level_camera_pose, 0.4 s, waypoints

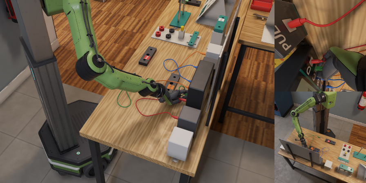R 226 991 972, 94 -1 33, -3 99 12, 8, tips 15 30 124, 16 63 125, 6 43 72, -10 41 65. Base. Camera 1042, 0 71 71, 100 0 0
R557748493594499533497599512008t500500500i500500500m500500500r500500500 B500500500

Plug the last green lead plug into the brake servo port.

R554748493594504534493599510009i499502501m500500502r500499501
